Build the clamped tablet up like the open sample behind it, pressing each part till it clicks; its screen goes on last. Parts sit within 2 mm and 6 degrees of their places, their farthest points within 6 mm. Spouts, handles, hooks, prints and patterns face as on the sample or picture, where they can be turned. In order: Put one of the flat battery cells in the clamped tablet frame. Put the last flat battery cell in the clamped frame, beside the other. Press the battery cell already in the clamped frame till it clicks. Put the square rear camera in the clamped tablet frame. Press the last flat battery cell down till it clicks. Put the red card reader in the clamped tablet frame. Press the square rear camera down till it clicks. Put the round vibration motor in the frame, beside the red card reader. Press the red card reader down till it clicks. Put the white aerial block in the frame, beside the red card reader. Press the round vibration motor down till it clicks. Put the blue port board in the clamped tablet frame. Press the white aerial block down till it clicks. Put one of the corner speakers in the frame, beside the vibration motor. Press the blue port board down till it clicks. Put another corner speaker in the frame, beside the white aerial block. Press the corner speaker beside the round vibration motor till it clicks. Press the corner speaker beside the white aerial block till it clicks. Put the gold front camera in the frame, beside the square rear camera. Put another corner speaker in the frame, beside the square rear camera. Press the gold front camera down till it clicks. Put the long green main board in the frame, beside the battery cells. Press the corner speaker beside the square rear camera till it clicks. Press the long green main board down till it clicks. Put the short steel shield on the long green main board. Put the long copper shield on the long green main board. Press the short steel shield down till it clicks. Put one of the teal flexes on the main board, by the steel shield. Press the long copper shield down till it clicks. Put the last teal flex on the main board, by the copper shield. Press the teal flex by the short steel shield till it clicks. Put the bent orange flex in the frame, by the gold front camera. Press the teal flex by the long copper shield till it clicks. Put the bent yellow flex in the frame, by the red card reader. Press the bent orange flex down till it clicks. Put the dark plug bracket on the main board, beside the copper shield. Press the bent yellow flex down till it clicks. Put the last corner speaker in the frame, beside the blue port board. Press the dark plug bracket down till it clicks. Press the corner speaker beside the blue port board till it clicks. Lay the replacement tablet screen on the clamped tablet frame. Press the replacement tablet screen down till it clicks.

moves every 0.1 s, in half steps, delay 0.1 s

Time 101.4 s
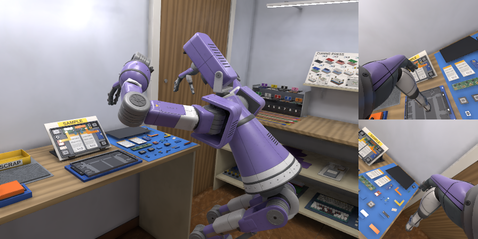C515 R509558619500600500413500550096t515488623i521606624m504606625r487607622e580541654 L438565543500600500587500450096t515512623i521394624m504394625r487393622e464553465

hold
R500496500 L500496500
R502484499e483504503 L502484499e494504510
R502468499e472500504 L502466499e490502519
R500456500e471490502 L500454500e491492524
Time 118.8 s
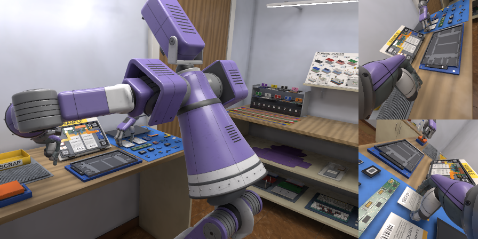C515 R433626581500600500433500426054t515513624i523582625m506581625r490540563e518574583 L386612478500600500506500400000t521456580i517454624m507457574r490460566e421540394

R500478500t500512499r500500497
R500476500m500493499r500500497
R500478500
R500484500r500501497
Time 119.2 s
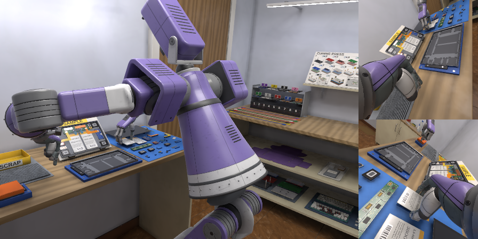C515 R433622581500600500433500426053t516512624i523581626m506581625r490540560e518572584 L386612478500600500506500400000t521456580i517454624m507457574r490460566e421540394

hold
hold
Rr500501499
hold
R506498492
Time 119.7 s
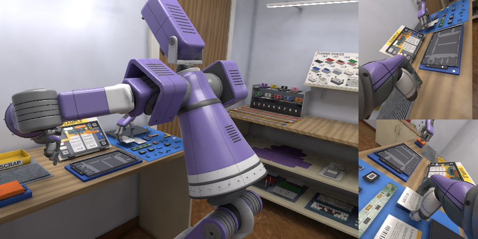C515 R433620581500600500433500426053t515512624i523581626m506581625r490542556e518572584 L386612478500600500506500400000t521456580i517454624m507457574r490460566e421540394

R515498481r500501499
R528494462500498500500e536502510
R540492443
R537492424
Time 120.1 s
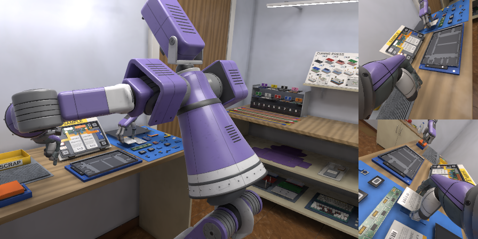C515 R437619576500600500433500426053t515512624i523581626m506581625r490543556e522572585 L386612478500600500506500400000t521456580i517454624m507457574r490460566e421540394

R523494409
R500494398
R479498398
R465498397497500500500
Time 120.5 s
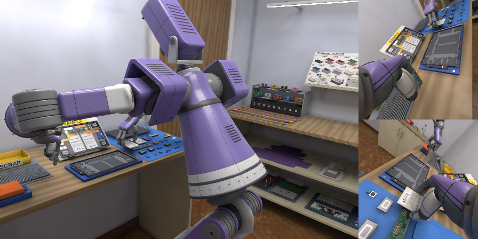C515 R441618557500600500433500425053t515512624i523581626m506581625r490543555e528575585 L386612478500600500506500400000t521456580i517454624m507457574r490460566e421540394

R460500401
R460500399
R460500399500498500500e438508467
R460498401
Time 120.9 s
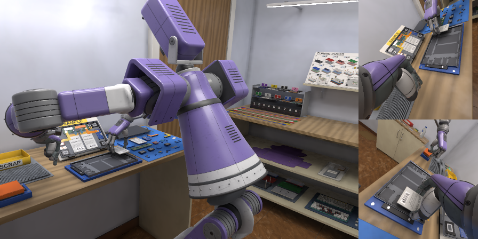C515 R434618539500600499433500426053t515512624i523581626m506581625r490543555e517579580 L386612478500600500506500400000t521456580i517454624m507457574r490460566e421540394

R459500400
R463504407
R468508416
R475514431499500501500
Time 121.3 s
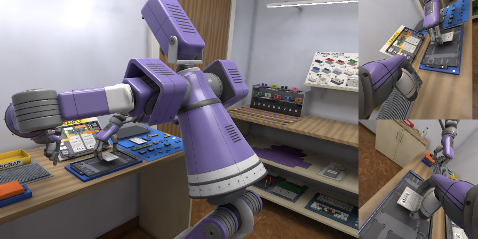C515 R425619516500600500434500425053t515512624i523581626m506581625r490543555e505580571 L386612478500600500506500400000t521456580i517454624m507457574r490460566e421540394

R484520452
R494518476
R498510491
R500504497
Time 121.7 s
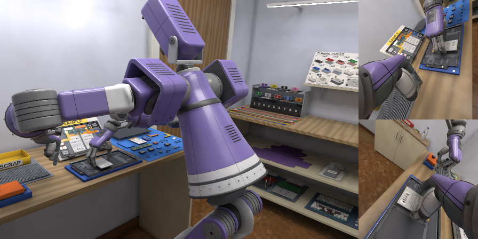C515 R422622508500600499434499425053t515512624i523581626m506581625r490543555e499583564 L386612478500600500506500400000t521456580i517454624m507457574r490460566e421540394

hold
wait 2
R500502503
R500506503
R500508503
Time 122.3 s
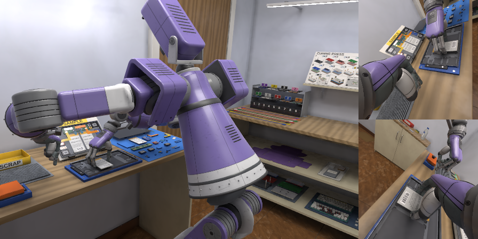C515 R422622508500600499434499425053t515512624i523581626m506581625r490543555e499583564 L386612478500600500506500400000t521456580i517454624m507457574r490460566e421540394

R500506500t499509499i500496500m500495499
R500504500t500503500i500499500m500498500
Rt500499500i500501500m500501500
Rt500499500i500501500
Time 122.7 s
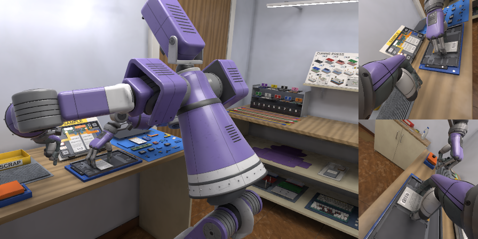C515 R422624508500600499434499425054t515512624i524581626m506581625r490543555e500584564 L386612478500600500506500400000t521456580i517454624m507457574r490460566e421540394

Rt500498500i500502500m500502500
Rt500498500i500503500m500503500
Rt500498500m500503500
Rt500498500m500503500
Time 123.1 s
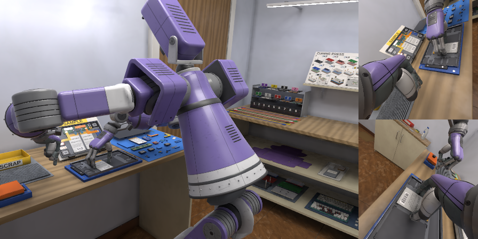C515 R422624508500600499434499425058t515510624i524583626m506583625r490543555e500584564 L386612478500600500506500400000t521456580i517454624m507457574r490460566e421540394

hold
Rt501498500
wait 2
Rt500501500
R500496500 L501500501
R500482503 L515502514
R504464510t500499500i500501500m500501500r500499503 L532506530
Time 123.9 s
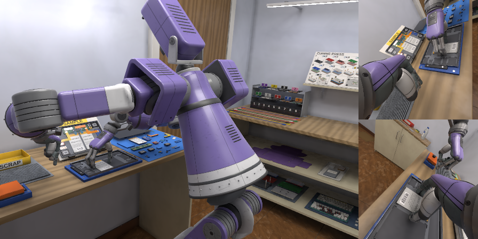C515 R422624508500600499434499425062t516508624i524585626m506586625r490543555e500584564 L386612478500600500506500400000t521456580i517454624m507457574r490460566e421540394

R514458536t499499500r500499505 L557510551
R525462567t499500500r500499506 L574512565
R533478594500502500500r500499506 L586514576
R536492600r500499505e558484553 L586514576501502501500e483554534
